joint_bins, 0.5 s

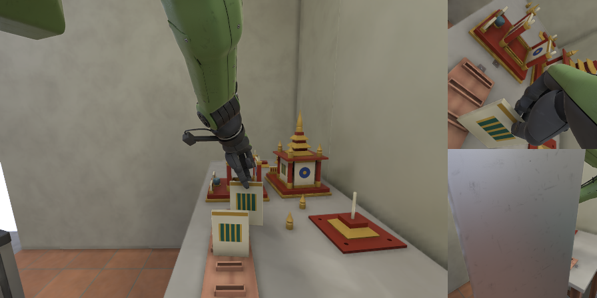R joints -44 52 110 -30 30, 284 -411 168, 6 -33 -94, 98 21 -1, 3, tips 16 36 124, 23 54 126, 7 53 126, -10 37 63. Torso joints 927. Base. Camera -205 -534 354, 92 34 -19, 34 -94 -3

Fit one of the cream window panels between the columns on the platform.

129 127 127 127 127 0 128 128 128 128 128 128 128 128 128 128 128 128 128 130 128 135
